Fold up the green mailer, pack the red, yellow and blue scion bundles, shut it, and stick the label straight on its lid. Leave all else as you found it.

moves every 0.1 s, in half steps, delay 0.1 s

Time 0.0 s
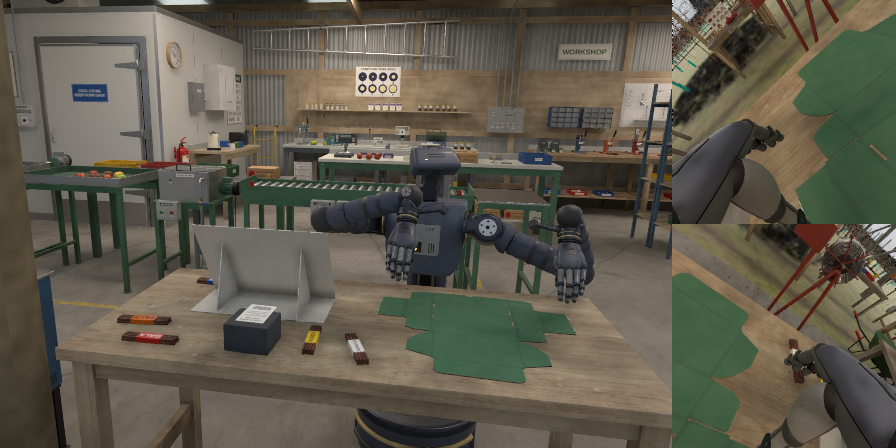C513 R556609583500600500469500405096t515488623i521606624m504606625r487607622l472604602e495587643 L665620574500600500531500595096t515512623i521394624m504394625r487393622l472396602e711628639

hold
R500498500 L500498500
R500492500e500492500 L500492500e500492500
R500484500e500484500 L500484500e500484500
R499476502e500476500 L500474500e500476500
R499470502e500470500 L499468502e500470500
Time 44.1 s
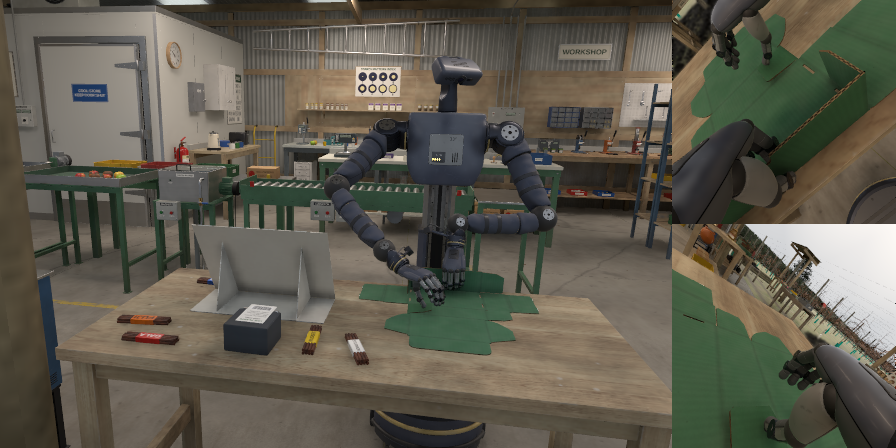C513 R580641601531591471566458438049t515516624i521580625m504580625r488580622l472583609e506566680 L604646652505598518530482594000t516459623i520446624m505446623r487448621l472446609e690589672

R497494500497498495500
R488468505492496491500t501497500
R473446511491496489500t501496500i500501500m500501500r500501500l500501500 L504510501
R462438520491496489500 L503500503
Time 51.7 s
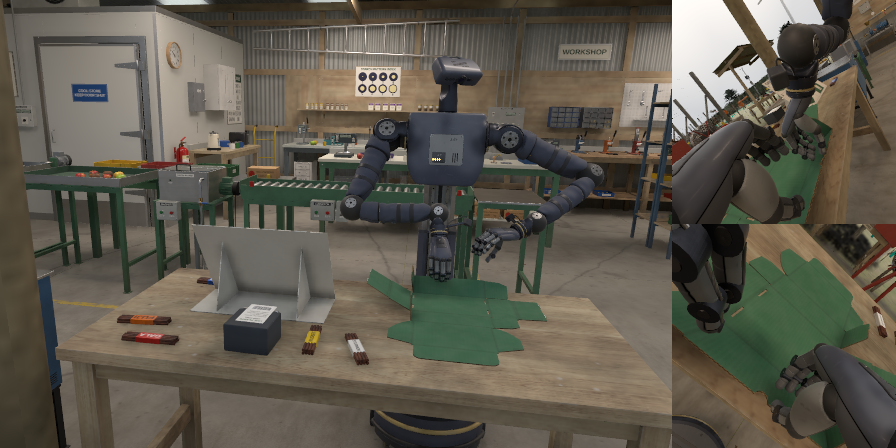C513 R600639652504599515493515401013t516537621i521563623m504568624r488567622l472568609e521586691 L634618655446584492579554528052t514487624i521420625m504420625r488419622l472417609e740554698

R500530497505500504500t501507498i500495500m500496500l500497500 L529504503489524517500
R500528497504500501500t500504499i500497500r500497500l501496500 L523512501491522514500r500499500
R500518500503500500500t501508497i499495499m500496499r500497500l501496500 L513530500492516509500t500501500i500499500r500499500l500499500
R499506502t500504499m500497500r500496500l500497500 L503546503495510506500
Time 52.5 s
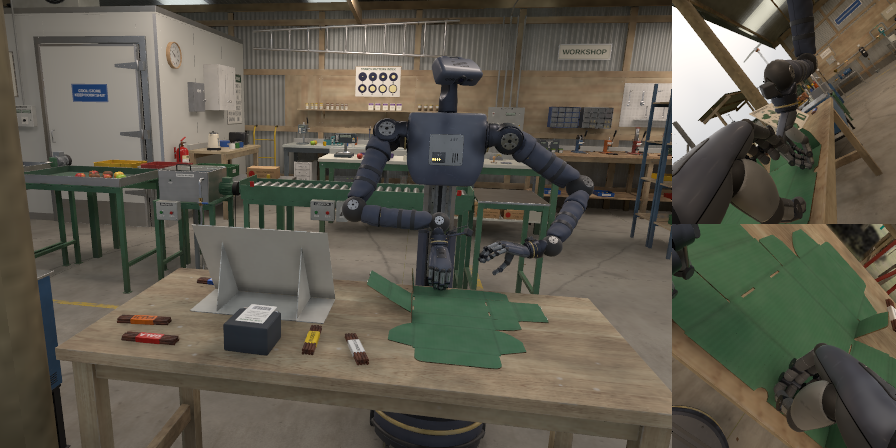C513 R600646652502598519493519402000t516548619i521556624m504558623r488558622l473561609e523587691 L640629656433574497574567503057t515489624i521417625m504418625r488417621l472414609e734566702

Rm500499502
Rt500493503i500502501m500502502r500497500l500498500
Rt501506499i500497499m500498500r500496500l500496500
Rt502518494i499492497m500496498r500496500l500496500
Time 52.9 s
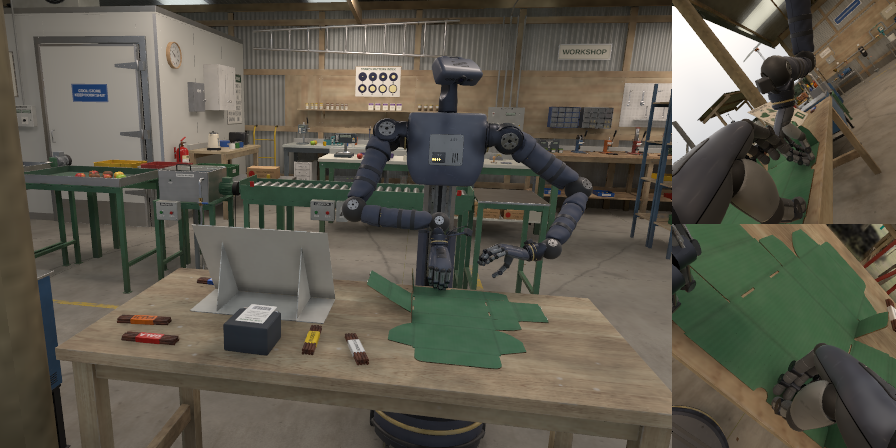C513 R600646652502598519494519402002t515540624i521556625m504557625r488555622l472557609e523587691 L640631656433574497574567503057t515489624i521417625m504418625r488417621l472414609e734567702

Rt503525488i499487494m500493496
R500502500t502518492i499489496m500495498r500498500l500498500
R500510500t501507497i500494498m500499500
R500516500t500494503i501498501m500499502
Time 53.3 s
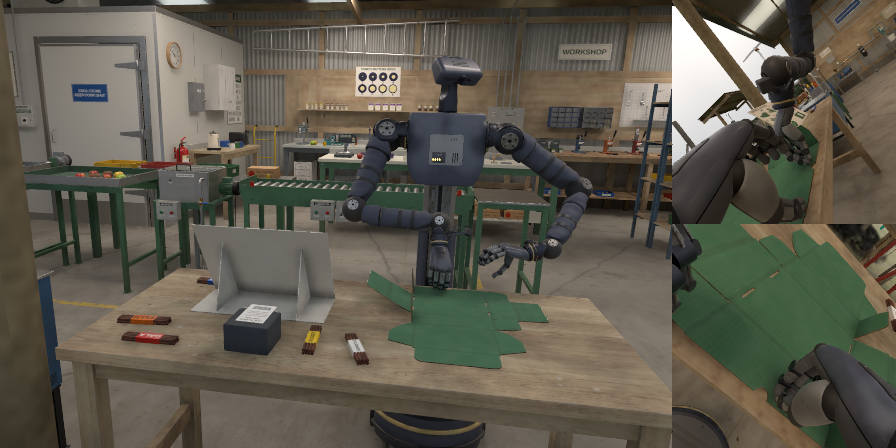C513 R600646652502598519494519402000t515548621i521555625m504553623r488552622l472554609e523587691 L640631656433574497574567503057t515489624i521417625m504418625r488417621l472414609e734567702

R499516502t500495502m500498501
Rm500497501
Rt501501499i500503501m500501500
Rt501504498i500503501m500501500
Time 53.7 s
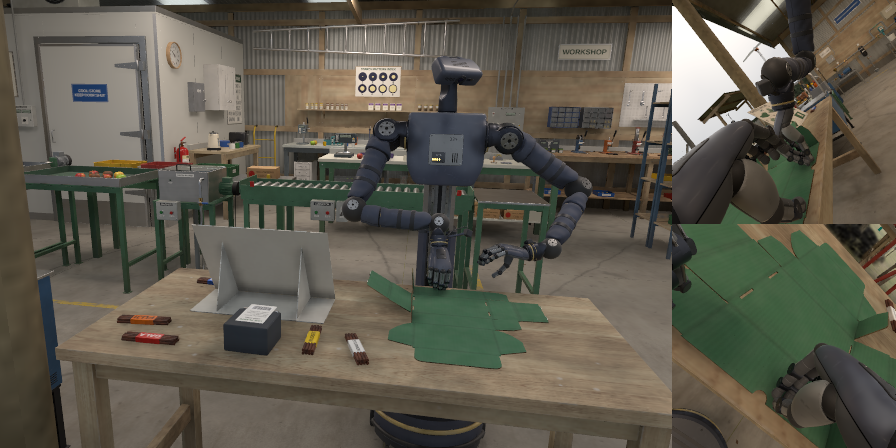C513 R600647651502598518493518402000t514540624i521550624m504551625r488551622l472553609e523587691 L640631656433574497574567503057t515489624i521417625m504418625r488417621l472414609e734567702

hold
R497510510500500503500t501501499i501505501m500502500r500502500l500502500
R494508510499500502500t501495500i501509502m500506501r500506500l500506500e494498500
R491506508497500500500t500491501i501510502m500507501r500507499l501507500
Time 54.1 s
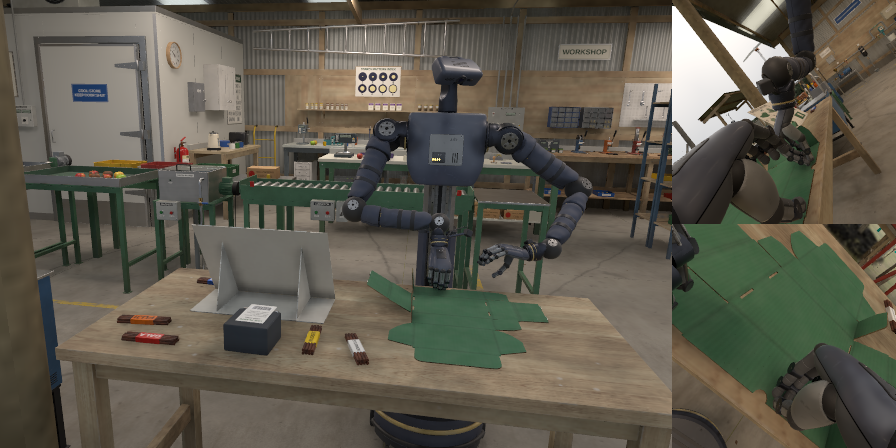C513 R600647652502599517493517402000t514540623i521553624m504554625r488553622l472555609e522587691 L640631656433574497574567503057t515489624i521417625m504418625r488417621l472414609e734567702

R488502508496500502500t500492501i500510502m500507501r500508500l500507500
R486500507496502502500t500494500i500512501m500508500r500507500l500507500
R489498504496502502500t501496500i500512501m500508500r500506500l500506500
R490496502494502500500t501496500i499512500m500505500r500505500l500505500
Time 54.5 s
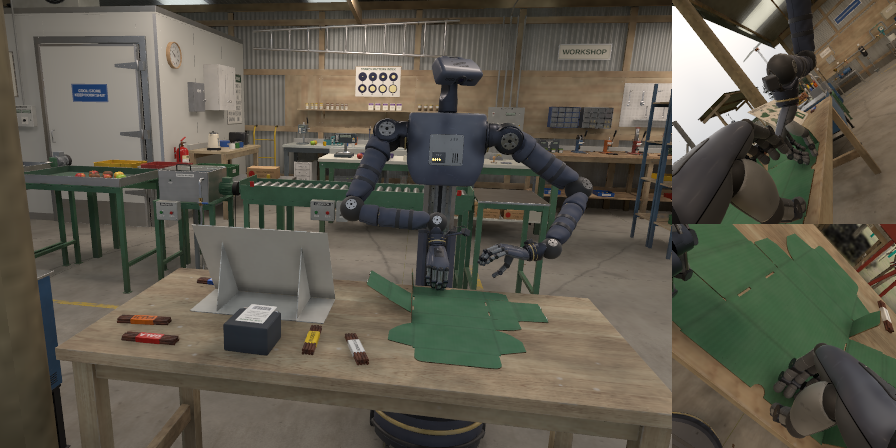C513 R598646653502599514493514401015t514532624i521561625m504562625r488562622l472563609e521587692 L640631656433574497574567503057t515489624i521417625m504418625r488417621l472414609e734567702

R493494502494500500500t500495501i499510500m500504501r500505500l500505500
R495494503496500502500i499507499m500503500l500504500
R499490502494500500500t500495500i499507499m500505500r500505500l500505500
R502490501494500500500l500504500
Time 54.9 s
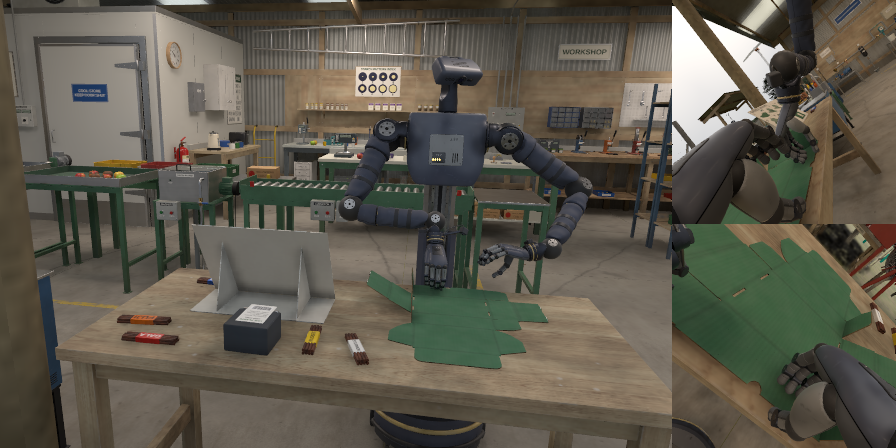C513 R596644653501600510492510401029t515526625i520574624m504568625r488568622l472570609e519587694 L640631656433574497574567503057t515489624i521417625m504418625r488417621l472414609e734567702

R502490501494500500500t500495500i500501501m500506500r500505500l500505500
R504488501i501498501m500505500
R504488501497500500500t500495500i501500501m500507500r500505500l500505500
R505488497497500500500m500503500
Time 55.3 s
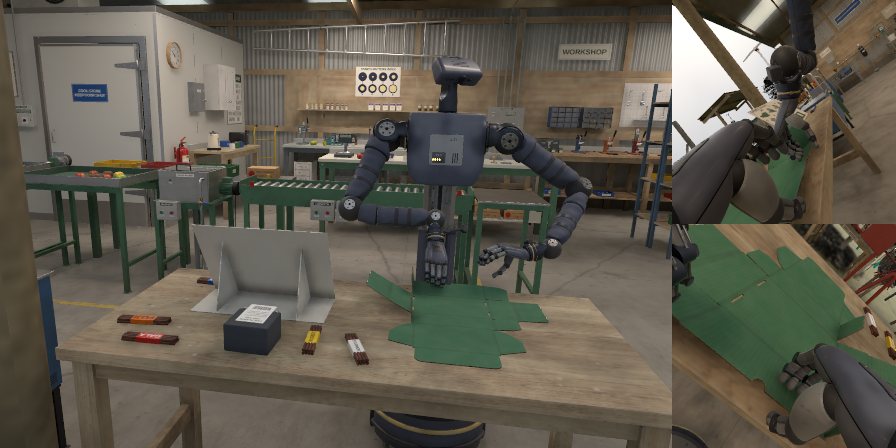C513 R597642654501600507492507401039t514521624i521574625m504575625r488574622l472576609e519587694 L640631656433574497574567503057t515489624i521417625m504418625r488417621l472414609e734567702

R505488494497500500500t501495500i500503500m500503500r500505500l500505500
R504486493497500500500i500503500m500502500
R504486493497500500500t500495500i500504500m500504500r500504500l500504500
R503488490t500496500i500504500r500503500l500503500
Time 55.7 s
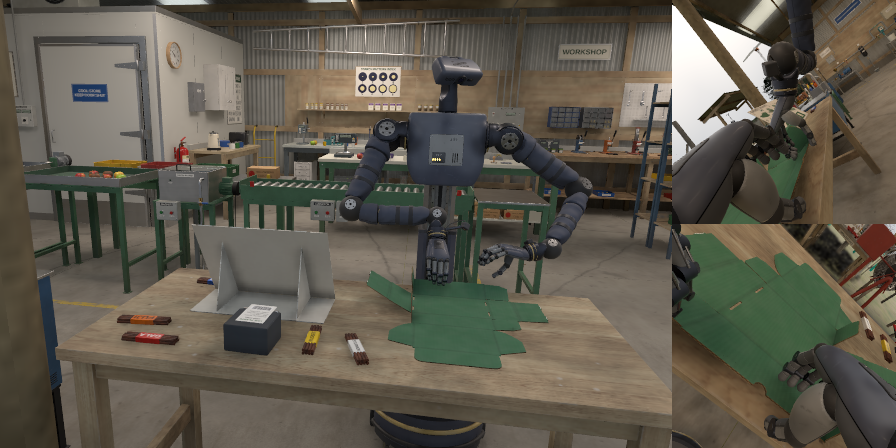C513 R598639652500600505492505400046t515517624i521578625m504578625r488578622l472580609e520587693 L640631656433574497574567503057t515489624i521417625m504418625r488417621l472414609e734567702

R503488490t500496500i500504500m500503500r500504500l500504500
R503490487t500496500i500504500m500503500r500504500
R504490485t500496500i500504500m500504500r500504500l500504500
R504492483t500495500i500504500m500505500r500504500l500504500
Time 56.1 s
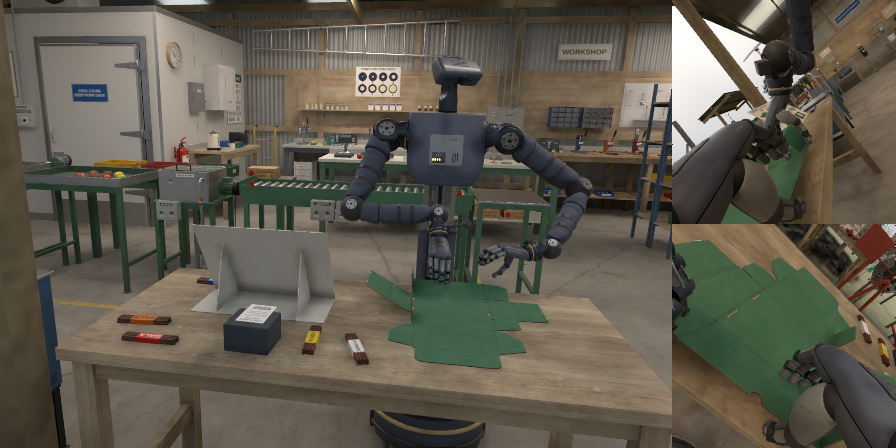C513 R599637649500600504492504400057t515511624i521583625m504583625r488584622l472585609e521586691 L640631656433574497574567503057t515489624i521417625m504418625r488417621l472414609e734567702

R503494481t500496500i500503500m500504500r500504500l501504500
R504496480t500495500i500504500m500504500r500504500l501504499e504492485
R505496481r500503500e506492484
R502498488
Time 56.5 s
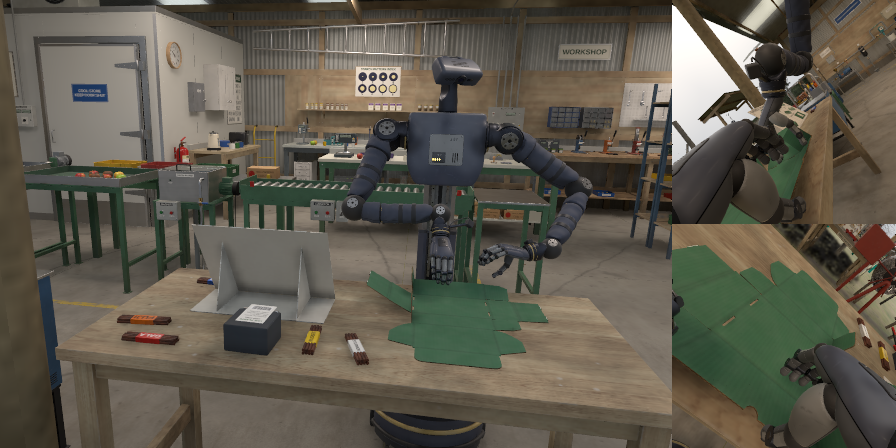C513 R600636645500600504492504400067t515506624i521588625m504588625r488588622l473589609e522585688 L640631656433574497574567503057t515489624i521417625m504418625r488417621l472414609e734567702

hold
Rl499503499
R500500500
R500500503496500499500t500502500r500499500l499502499 L495498493500500497500t500503500i500497500m500497500r500497500l500498500
R498500509486494498500t500506500i500497500m500498500 L487494466500504487500
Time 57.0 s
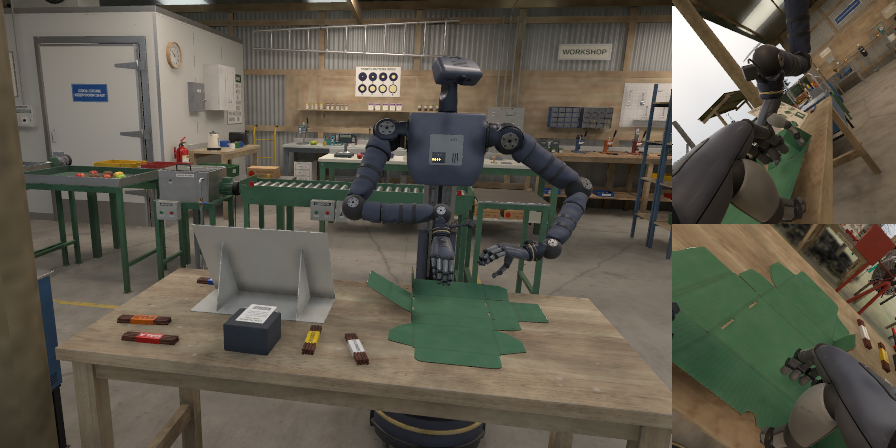C513 R600636644500600504492504400068t515505624i521588625m504588625r488589622l473588609e522585688 L640631656433574497574567503057t515489624i521417625m504418625r488417621l472414609e734567702

R497500516473488498500t500502500i500498500r500498500l499501500 L478490439500508479500t500504500i500496500m500495500r500496500l500497500
R497500519469486497500t500507500i500496500m500497500 L471486426501510474500t500503500r500497500l500497500
R496500520469488497500t501500500i500501500m501500500r500497500l499501499 L469486425499510473500t500504500i500496500m500496500r500496500l500497499
R499500520469488497500t500505500i500497500m500499500r500498500 L471486426499508473500t500504500m500497500l500498499
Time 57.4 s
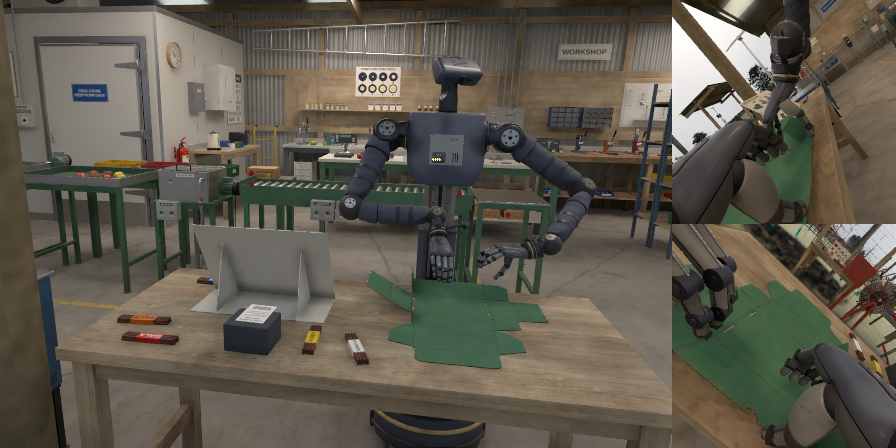C513 R599635647502599485500485401060t515510624i521585625m504586625r488587622l472588610e517586694 L635629643446584501584554498066t515493624i521413625m504413625r487412622l472410609e730565686

R499500520469486497500t500499500i500499500r500497500l500498500e478500523 L473488427499508473500t500504500i500496500m500496500r500496500l500496498
R499500520467486496500t500505500i500497500m500498500l500499500e478498520 L471490429498508475500t500504500i500497500m500496500r500497500l500495498
R496502517468488494500t500499500i500498500m500497500r500498500l500498500 L467496430498508475500t500504500i500496500m500496500r500496500l500494498
R496504517470488495500t500504500i500498500m500499500 L460504435498508475500t500504500i500496500m500496500r500496500l499494498
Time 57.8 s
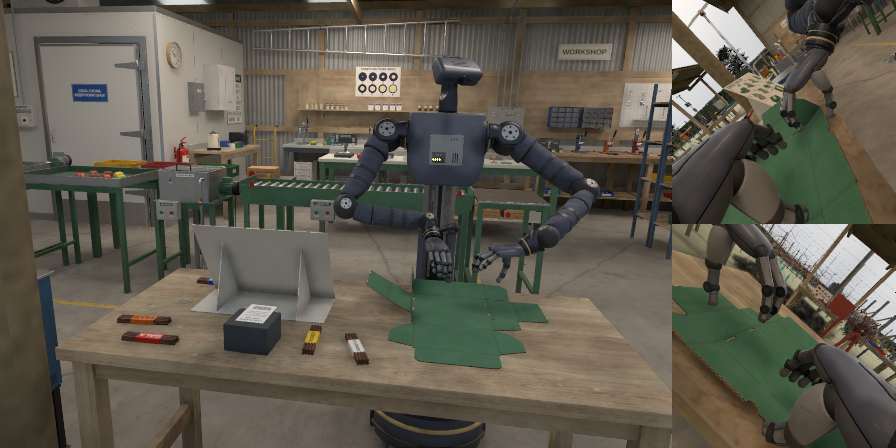C513 R599635650507592462509461408056t515513625i521584625m504585625r488584622l472586609e513586699 L629627628463593503593537492075t515498624i521408625m504408625r487408622l473409609e722564669

R497504519469486497500t500510499i500495500m500497500r500498500l500498500 L455514441498508475500t500504500i500496500m500496500r500496500l499494498
R496504517469488497500t500502500i500499500m500499500 L450524447498506475500t500504500i500496500m500496500r500496500l499496498
R497508516469490497500t500506500i500495500m500496500r500498500l500498500 L446530449496506473500t500504500i500496500m500496500r500496500l500496498
R497516513467490496500t500494500i500501500m500498500e504506511 L445532451496506473500t500504500i500497500m500497500r500496500l500496498
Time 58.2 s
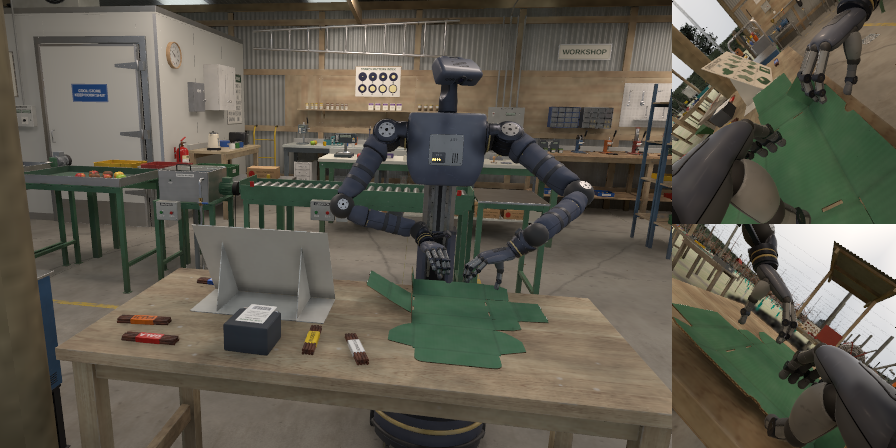C513 R599635653513582445515443419047t515519624i521580626m504582625r488582622l472584609e511587703 L621631617480598503597520487084t515503624i521403625m504403625r487403622l472404607e711565658

R496524507468492494500t500495500i500501500e509508505 L446534455497504476500t500503500i500497500m500497500r500497500l500495497
R495526496475496495500 L457542464496504481500t500502500r500498500
R496524483484498494500 L471548475496504486500l499496498
R495514469491500498500 L486546488
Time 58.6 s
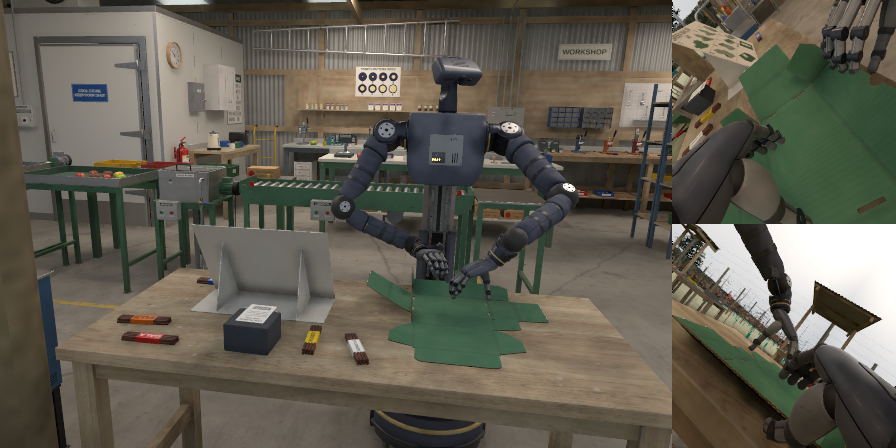C513 R598640653519566428517425436052t515514624i521581626m504580625r488581622l472583609e514589705 L610640606499600501598501482093t515507624i521399625m504399625r487399622l473403606e689566646

R494504464 L497540497
R497500476 L502536501
R499500492 L500528500
R498500499 L503524503m499498501
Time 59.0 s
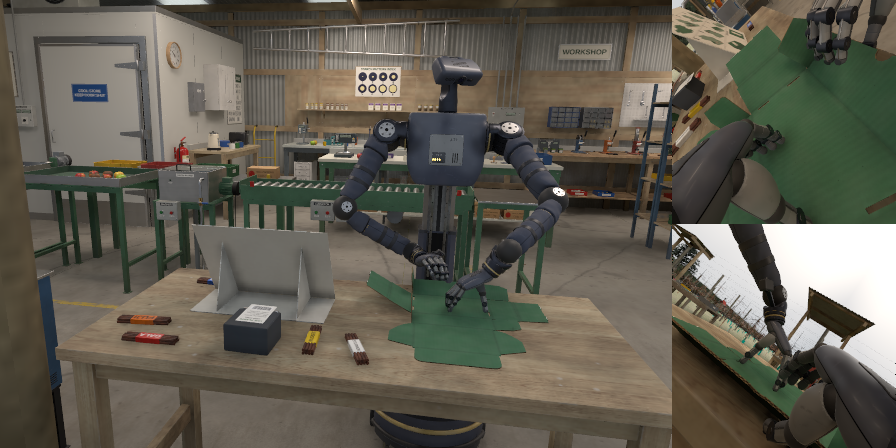C513 R597641648519564426516424438052t515513624i521581626m504580625r488581622l472583609e514588703 L608647605499600500598501482093t515508624i521399625m505400624r487399622l472401605e685569647

hold
Lm499497502
Lm499496502
Lt500498500
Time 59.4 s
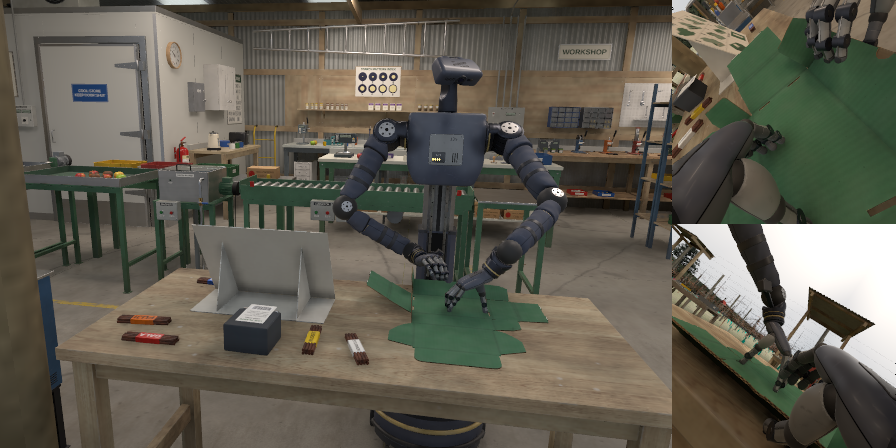C513 R597641648519565426516424438052t515513624i521581626m504580625r488581622l472583609e514588703 L608647605498600499598502482094t515509624i521399625m505401624r487399622l472401605e685569647

Lt500497501m498495502
R498490487507500501500 Lm498495502
R498470472516500503500 Lm498494502
R497462461522504505500e477474475
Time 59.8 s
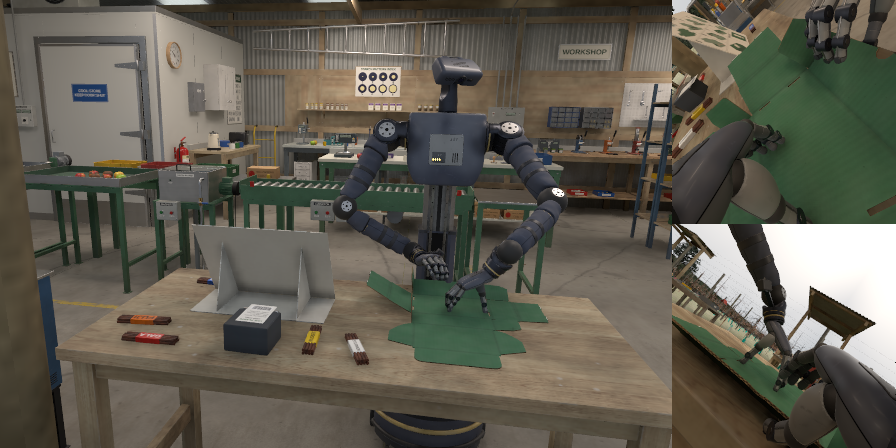C513 R597639647519567428517426435052t515513624i521581626m504580625r488581622l472583609e512587702 L608647605498600499598502482093t515508624i521399625m505401625r487399622l472400605e685570647

R495464456529508506500i500499500m500499500r500499500e485474471 Lm498493502
R495472456533512507500t500504500i500498500r500494500l500495500e493480471
R494480458533514507500t500510500i500496500m500498500e502486470 L502524501m497493501
R492488459533516507500t500517498i500493499m500497499l500496500e510490469 Lt501498500
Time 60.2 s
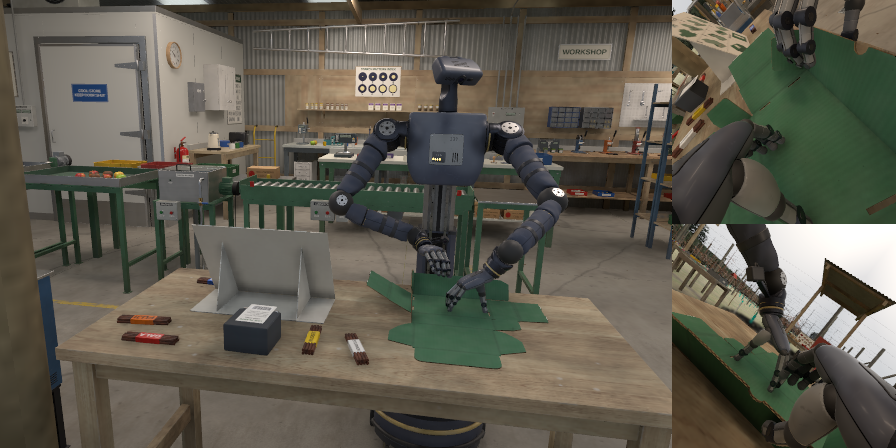C513 R596633640512580441516440421053t516512624i521580626m504580625r488579622l472581609e510583697 L609647605497600499598503482093t515507624i521399625m505401626r487399622l472400605e685569647

R492492459533518504500t501524496i500489499m500495499e517492467 Lm497492501
R496498468533518501500i500492499e521494468
R500506479533518501500t500496501i500501501m500500501r500499500
R504510485533516501500t500494502i500502501r500495500l500495500 Lm499493500
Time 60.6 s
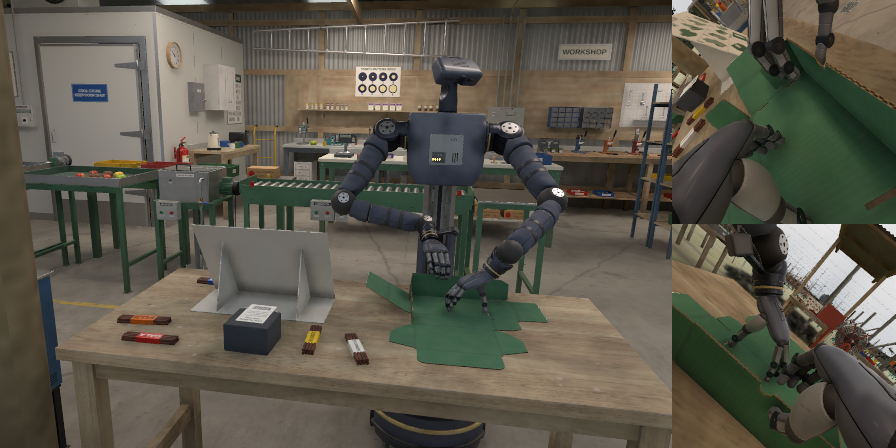C513 R594632634504592462506462408028t516529623i521569625m504575624r488575622l472578609e513581691 L608647605497600499598502482092t516506624i521399625m503399626r487399622l472400605e685569647

R505514491533514501500t500492502m500500501r500499500l500499500
R507516495534512500500t500499500i500498500m500495500r500497500l500497500 Lt500500501m500493500
R508516496533510499500i500498500r500498500l500497500 Lt500501500
R508516496531508497500i500497500m500495500r500496500l500495500e521496478
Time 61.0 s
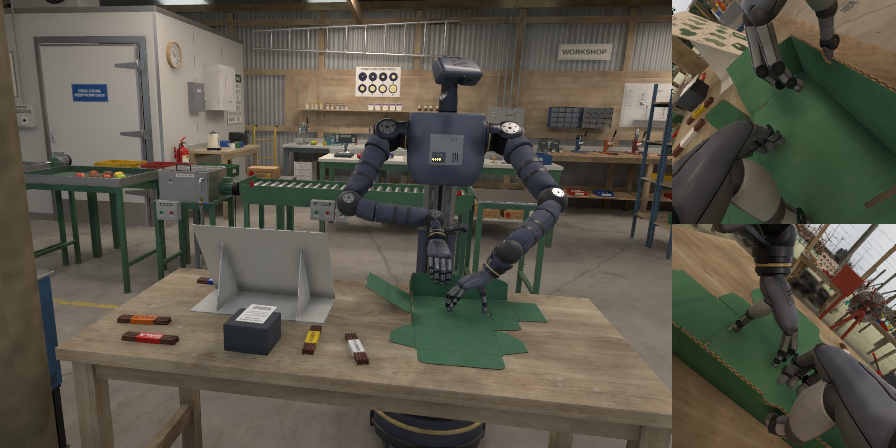C513 R596634633500599486496486401038t515520625i521571626m504575626r488573622l472575609e518581686 L608647605498600499598502482092t516506624i521399625m503399626r487399622l472400605e685569647

R511518499528504498500i500499500m499500500r500494500l500494500 Lt499501500m500493500
R510518501527502496500t501510498i500496499m500499499 Lt499501500
R510522501525500498500t501520496i500491498m500497499 Lm501493500
R507528498520500498500t501520495i500491497m500496498 Lt499502499
